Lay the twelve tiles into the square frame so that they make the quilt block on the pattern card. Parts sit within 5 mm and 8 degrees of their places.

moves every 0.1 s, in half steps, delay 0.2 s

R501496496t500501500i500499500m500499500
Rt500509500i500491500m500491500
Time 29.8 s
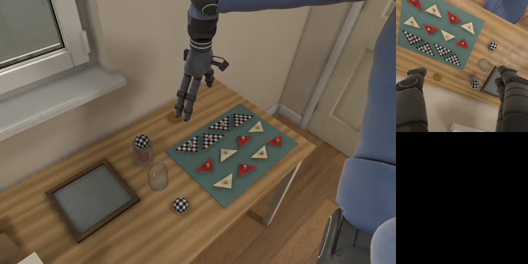C547 R505648430500600500452500412152t500408677i515590678m485590678e612544407

R501492496t500512500i500488500m500488500e496488492
Rt500511499i500489499m500489499e496484488
Rt500508499i500490499m500490499
R501496498t500506500i500489500m500489500
Rt500506500i500488500m500488500
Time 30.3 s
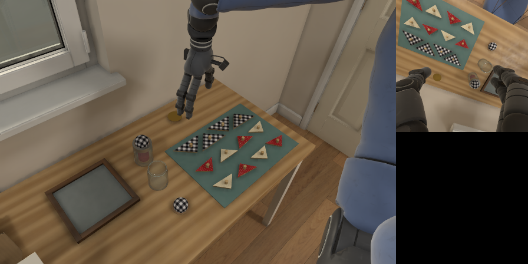C547 R505648430500600500452500412135t500420677i515578678m485578678e611541405

Rt500506500i500488500m500488500
Rt500507500i500488500m500488500
Rt500508500i500488500m500488500
R502494494t500509500i500488500m500488500
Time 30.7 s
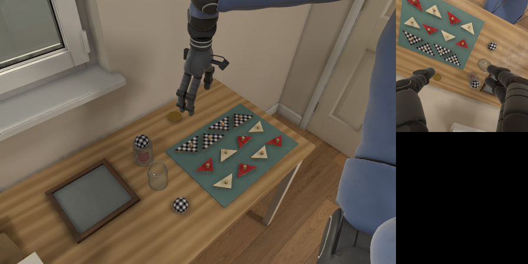C547 R505647430500600500452500413112t500429677i515564678m485564678e611541405

R503494492t500509500i500488500m500488500
Rt500509500i500488500m500488500
Rt500510500i500488500m500488500
Rt500510500i500488500m500488500
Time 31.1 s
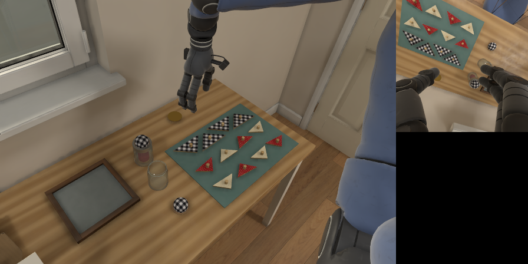C547 R505647429500600500452500413087t500439677i515549678m485549678e611541404

Rt500511500i500488500m500488500
Rt500512500i500488500m500488500
R501492498t500512500i500488500m500488500
R501486498t500512500i500489500m500489500e499494504
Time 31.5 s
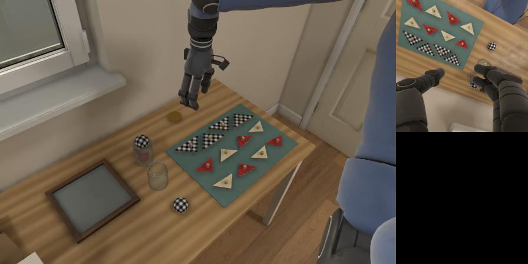C547 R505647429500600500452500413060t500451677i515534678m485534678e611541404

R501476496t500512500i500495500m500495500e500484506
R501466496t500513500i500496500m500496500e500474506
R501458496t500512500e501466504
R501450496t500504499i500494499m500494499e499460502
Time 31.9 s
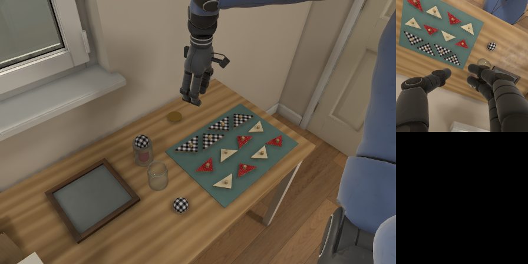C547 R505645429500600500452500413032t500466677i515522678m485522678e611539404

R499442496t500502500i500499500m500499500e500456500
R499446496t500506498i500496499m500496499e499458502
R501448498t500514496i500492497m500492497e499458502
R501452498t500519493i500487495m500487495e499460504
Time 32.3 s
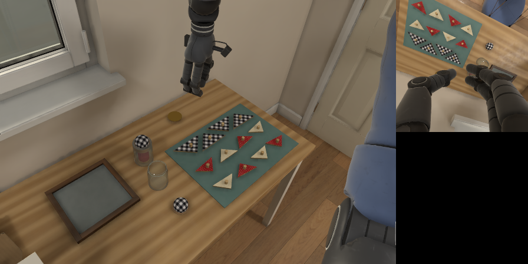C547 R505635429500600500452500412019t500476676i515518678m485518678e612530404

R501456498t500497502i500505501m500505501e500464506
R501458496t500490504i500509503m500509503e500464506
R501454496e501460504
R501450496e499458502
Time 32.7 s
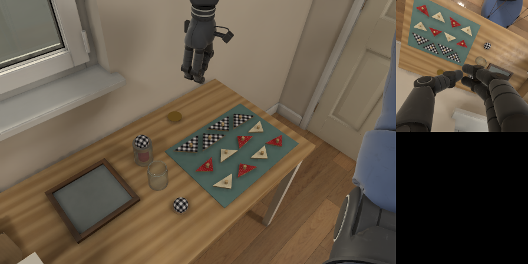C547 R505625429500600500452500412000t500490672i515510675m485510675e611520404

R501454496e501462504
R501454496e501464504
R501454496e501464504
R501456496e499464504
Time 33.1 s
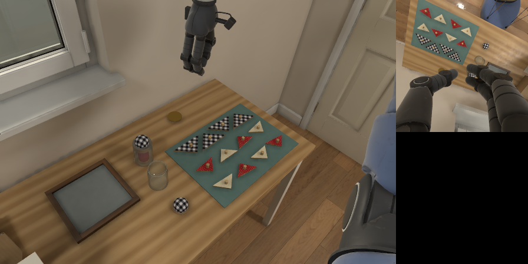C547 R505616429500600500452500412017t500479676i515519678m485519678e611511404

R501458496e498464506
R501456496e498462506
R499450496e499460504
R501454496e499462504
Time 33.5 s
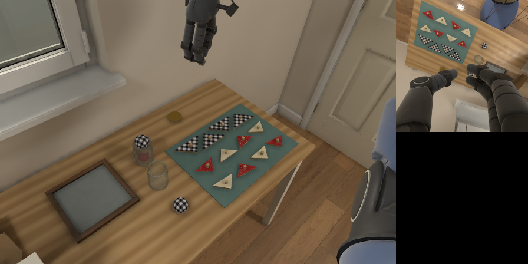C547 R505608429500600500452500413017t500479676i515519678m485519678e611502404

R501456496e501464504
R501458496e500464506
R501452496e499462504
R501454496e499462504
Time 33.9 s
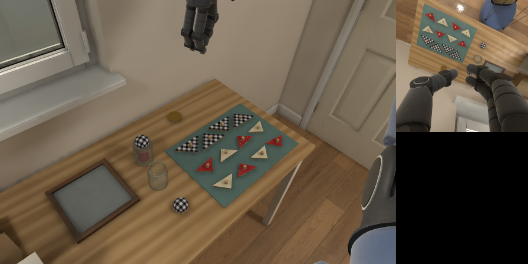C547 R505599429500600500452500413017t500479676i515519678m485519678e611493404

R501454496e499462504
R501456496e499462504
R501456496e500464506
R501464496e499468510
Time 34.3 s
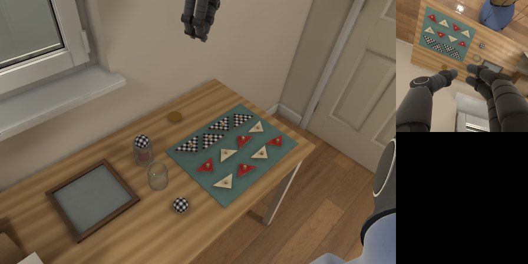C547 R505590429500600500452500413017t500479676i515519678m485519678e611484404

R501474496e499476510
R501484496e498488506
hold
hold
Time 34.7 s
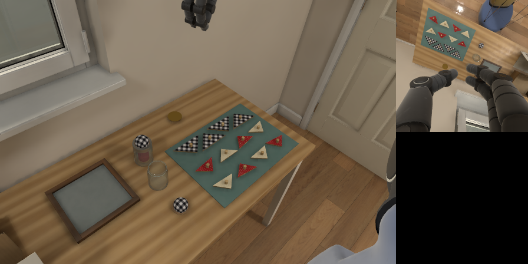C547 R505583429500600500452500413017t500479676i515519678m485519678e611477405

hold
R501494498
R503496499
R506496502
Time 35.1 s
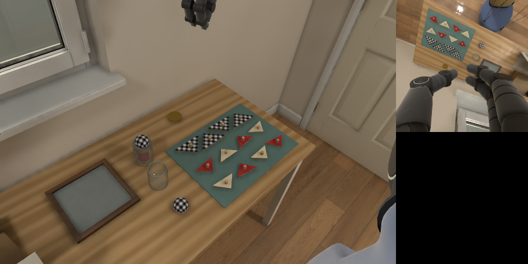C547 R505582429500600500452500413017t500479676i515519678m485519678e611476404

R509498503502502501500
R511498506
R513498506501502503500
R514498509499504502500e516508503
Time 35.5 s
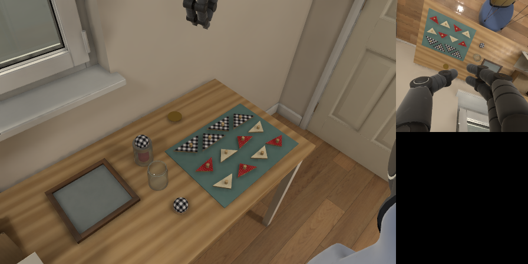C547 R507582431500600501451501413017t500479676i515519678m485519678e612477404

R517500512499504502500e516506501
R518500515501504503500
R520500515
R524502517501504503500
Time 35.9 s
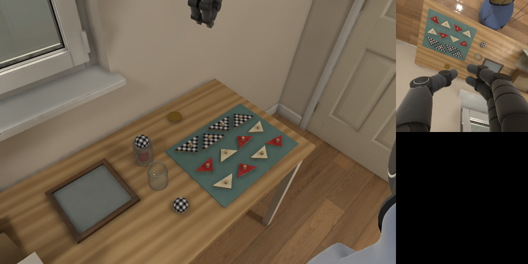C547 R510583434498600501449499414017t500479676i515519678m485519678e616477404

R525502519501506503500e525514502
R528506522501506503500e525514500
R529506520501504503500e525516502
R531508521501504503500e530522506
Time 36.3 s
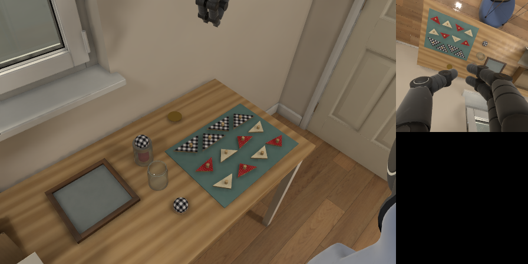C547 R515584438496600501446499416017t500479676i515519678m485519678e621480405

R534508524501506503500e530522504
R536512525501506503500e530524504
R536514525501506503500e532526505
R537516523499506502500e532528505
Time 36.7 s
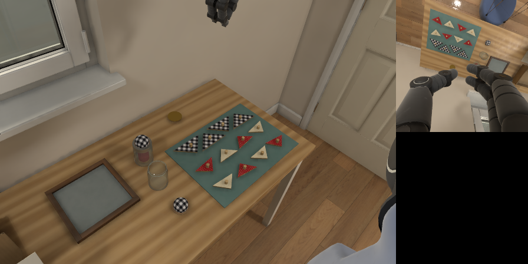C547 R521587444494600501443498418017t500479676i515519678m485519678e628484404

R537518523499506504500e532530505
R537520523501506504500
R538524524501506503500
R539526522499506502500
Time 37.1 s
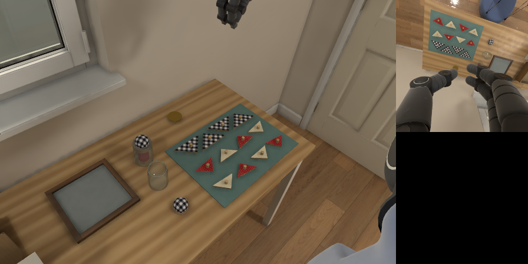C547 R529591450491600501440495420017t500479676i515519678m485519678e635489404

R537528521499506502500
R535532520499506504500
R536536519
R537538517499504502500e531546508
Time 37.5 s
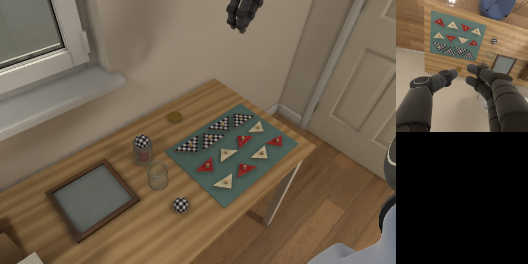C547 R537597455489599501436493423017t500479676i515519678m485519678e642496405

R535540514499506502500e532552511
R533542515499506504500e530552510
R530546512e525546508
R528548510497502501500e522550510
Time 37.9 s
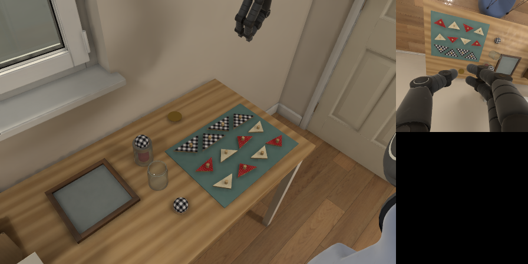C547 R544606459486599500434491426017t500479676i515519678m485519678e650504406

R525550508497502501500e521554512
R523552508497502501500e519556513
R520554505497502501500e515552511
R516554503497502501500e515554511
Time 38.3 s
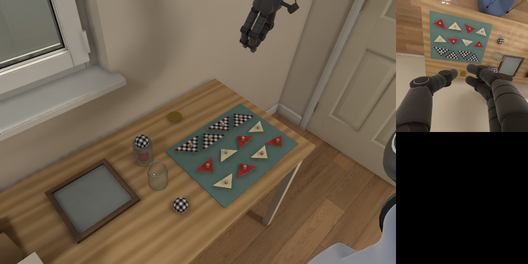C547 R550617462484599498433488427017t500479676i515519678m485519678e655514407

R513556500497502501500e510556514
R511558499497500501500e508554513
R507558498497498501500e506552513
R503556497e502550513
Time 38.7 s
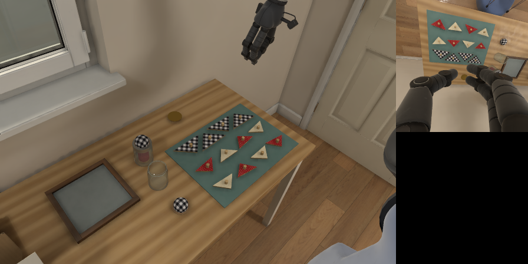C547 R553630463483598495432485428017t500479676i515519678m485519678e658525409

R500556494497498501500e499552515
R496558492e495550515
R494558492498496499500e492550516
R491556489498496499500e490554518
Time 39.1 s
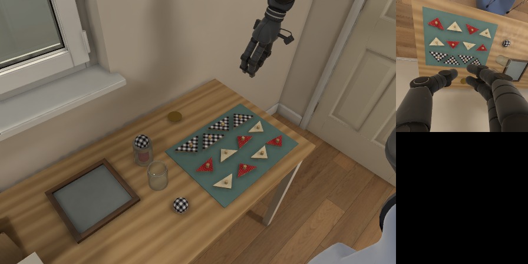C547 R553643463482598493433482427017t500479676i515519678m485519678e659535412

R489552490498496499500e488548517
R487552489500494500500e489544515
R486552487500494500500e487542514
R483548488500494500500e480540516
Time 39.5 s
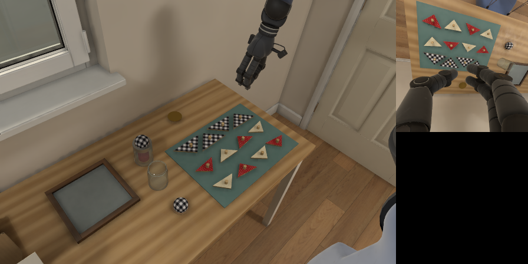C547 R551655461482598491436481426017t500479676i515519678m485519678e658546415

R481548487499494497500e476540519
R479544487501494498500e473538518
R477542486501492498500e477534518
R479540488501492498500e471530517
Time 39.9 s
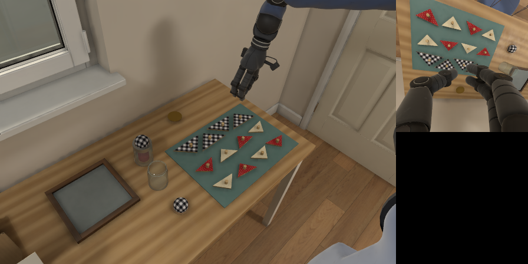C547 R547666460484598489439481423017t500479676i515519678m485519678e654554418

R479536488501492498500e473526518
R479534488503492499500e473526516
R477532488503492499500e471524516
R476530490503492497500e469520517
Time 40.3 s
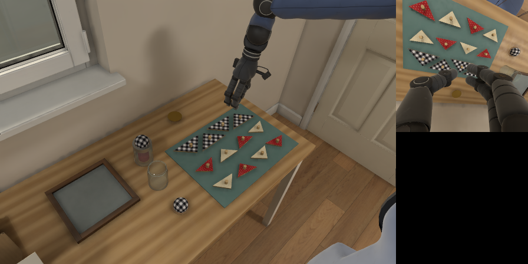C547 R543675458486598488443482420017t500479676i515519678m485519678e649560422

R478528490503492497500e468516514
R477524492503492497500e468516512
R479522493503492497500
R479520493503492497500
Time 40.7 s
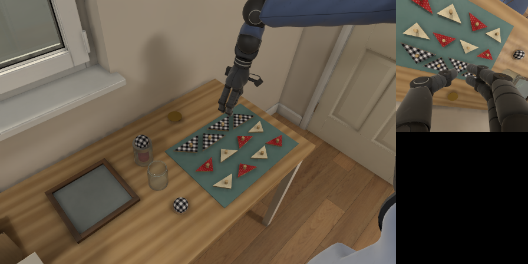C547 R538682456488599489448485416017t500479676i515519678m485519678e643564425

R481518494503492497500
R482514496505492498500
R482512498505492498500e475506512
R484512499505492498500
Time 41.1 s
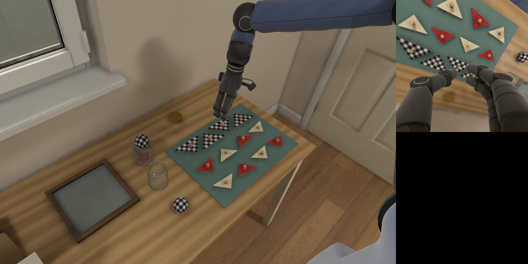C547 R533687456491599490453487413017t500479676i515519678m485519678e637567428

R484510497503494497500
R486510497503494497500
R487506500505494498500
R489506501505494498500
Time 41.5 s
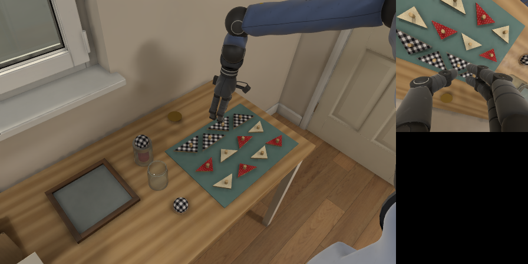C547 R530690456494600492457491410017t500479676i515519678m485519678e632569430

R489504501505494498500
R489502501505494498500
R491502501503494497500
R491500501503496497500
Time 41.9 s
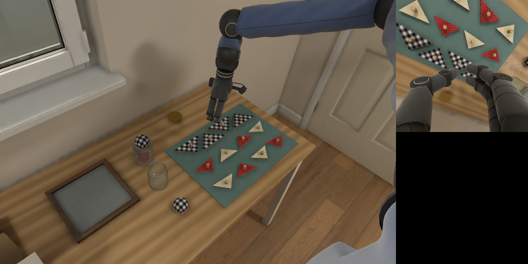C547 R527692457496600495461494408017t500479676i515519678m485519678e628570431

R493500502503496497500
R493498502504496499500
R495498502504496499500e485490507
R496498501
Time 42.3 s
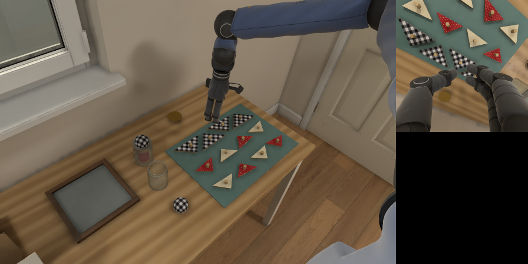C547 R526693458499600497464497407017t500479676i515519678m485519678e625572432

R496496501503496497500
R497496501
R498498499e485484507
R498498499
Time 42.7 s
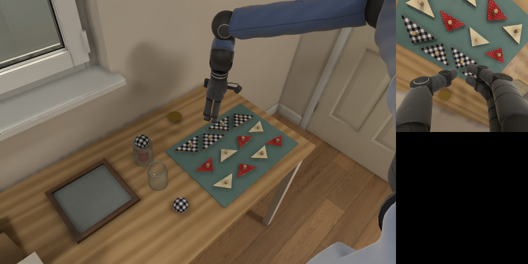C547 R525693459500600499467499406017t500479676i515519678m485519678e623570433

R498496499502498501500
Re486480504
Re488482504
hold
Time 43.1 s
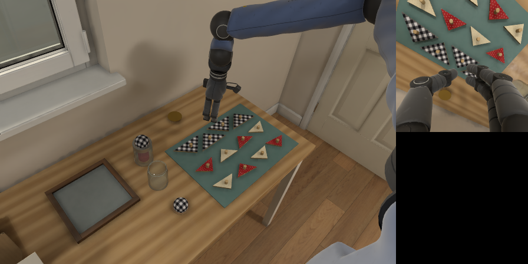C547 R524694459500600500467500406017t500479676i515519678m485519678e621568434

Re487484502
Re487484502
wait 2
R499516496
R499540496
R501568496
R501580498
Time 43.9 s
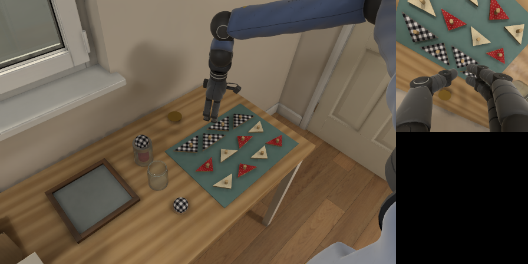C547 R524695459500600500467500405017t500479676i515519678m485519678e621568434

R501570498
R501548498502502501500
R503524497
hold
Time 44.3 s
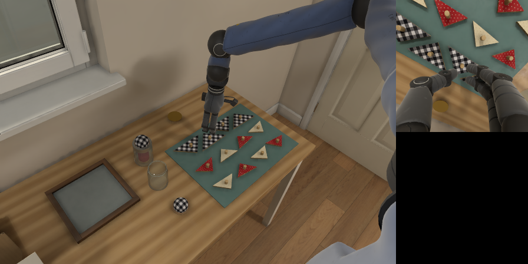C547 R524710459500600500467500405017t500479676i515519678m485519678e615572435

hold
hold
R498500495500484500500
R498504495500470500500
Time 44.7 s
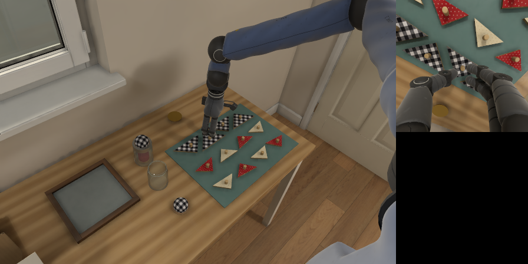C547 R524714459500600500466500406017t500479676i515519678m485519678e615573435

R498504495500464500500
R498504495500464500500
R498502493500462500500e486498504
R500502494500462500500
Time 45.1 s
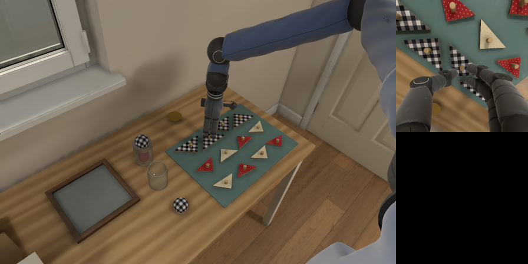C547 R524715459500600500483500401017t500479676i515519678m485519678e614574435

R498500495500464500500
R498502495500464500500
R498502495500464500500
R499502496500464500500
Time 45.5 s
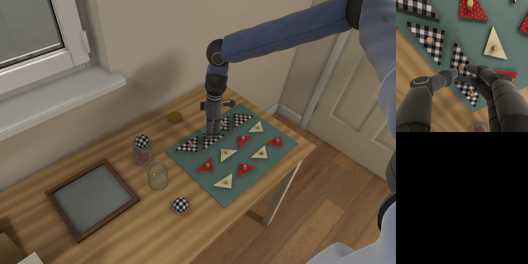C547 R523716458501600500510500401017t500479676i515519678m485519678e612573436

R499502496500464500500
R499502496499464502500
R499502496499464502500
R499502496502464501500
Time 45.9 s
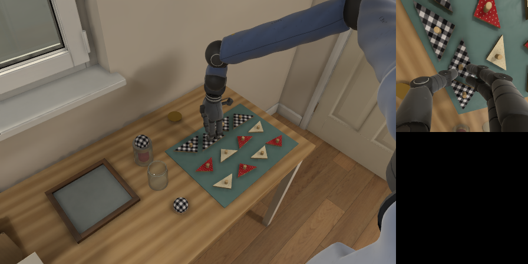C547 R523717458501600500533500406017t500479676i515519678m485519678e611574436

R498502495502464501500
R498502493500464500500
R498502493500464500500e489496502
R498504495500464500500
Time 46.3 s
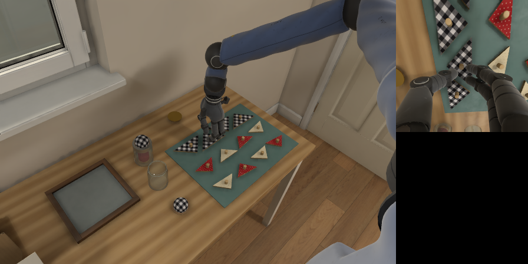C547 R522719457500600500560500420017t500479676i515519678m485519678e611574436

R495502496500464500500
R498504495500466500500
R499500496500478500500
R501498496
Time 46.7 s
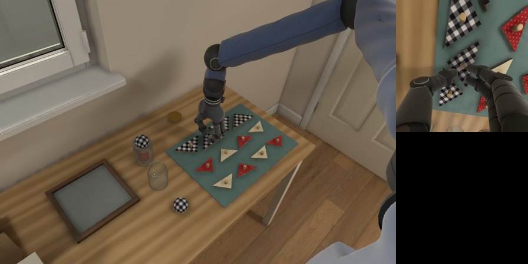C547 R521720457500600500579500438017t500479676i515519678m485519678e609573437

hold
hold
hold
hold
hold
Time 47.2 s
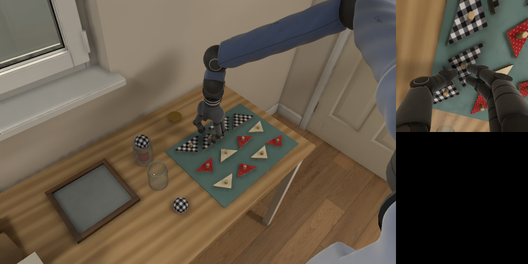C547 R521721456500600500584500446017t500479676i515519678m485519678e609574437

R501494498500514500500
R502492501502528501500
R501490503502536501500
R502492501500534500500
R502492501500534500500
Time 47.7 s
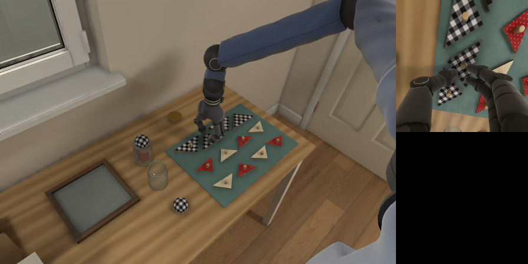C547 R521720457500600500577500436017t500479676i515519678m485519678e609574436

R500492500500534500500
R500492500500536500500
R502494501500534500500
R502492501502534501500
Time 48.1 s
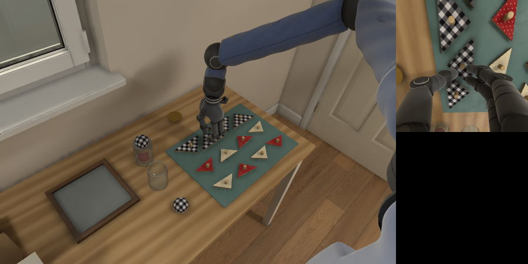C547 R521719457500600500558500419017t500479676i515519678m485519678e610574436

R502490501502532501500
R500492500500522500500
hold
hold
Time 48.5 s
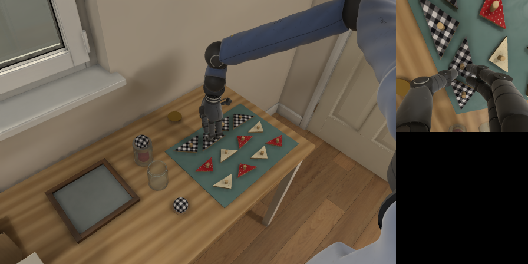C547 R522718458500600501537501407017t500479676i515519678m485519678e611574436

hold
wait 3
R503508497
R503522497t500504500i500496500m500496500e484504503
R503526497t500505500i500495500m500495500
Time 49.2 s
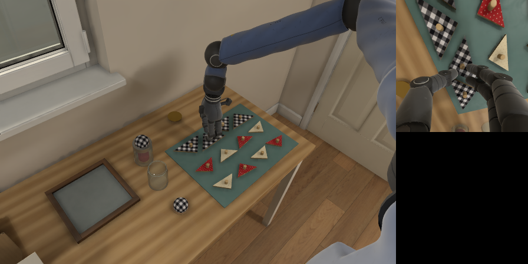C547 R522718458500600500536500407017t500479676i515519678m485519678e611574436

R498518499t500505500i500495500m500495500
R501510498t500505500i500495500m500495500
Rt500505500i500495500m500495500
Ri500500499m500495500
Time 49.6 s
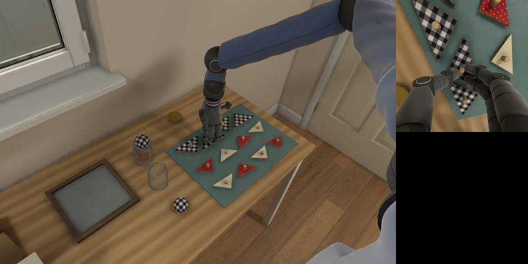C547 R522723458500600500536500407009t500484676i515515678m485515678e609575437

Rt500499500m500495500
Rt500502499i500497499m500499499
Rt500504499i500494499m500499499
Rt500504499
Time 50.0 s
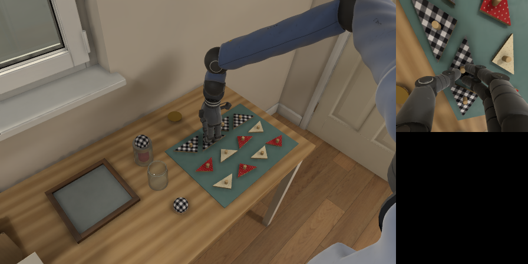C547 R522723458500600500536500407003t500486677i515515678m485509678e609575437

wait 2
R501482496
R498462495
R483434488500498500500
R465418478500494500500
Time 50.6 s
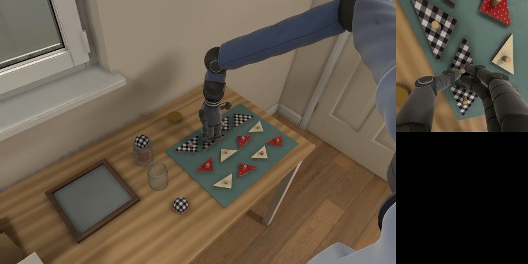C547 R522722458500600500536500407002t500487677i515514679m485509677e609575436

R449412470500490500500
R438410466500488500500
R433414462501486498500e454480510
R429416461501484498500
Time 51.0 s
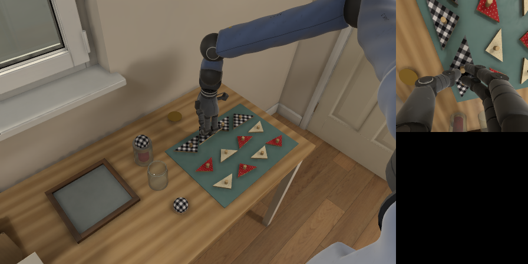C547 R515707455499600501539501408002t500487677i515514679m485509677e610572436

R424422457499482497500
R421430454498482499500
R414444449498482499500
R410454448500482500500
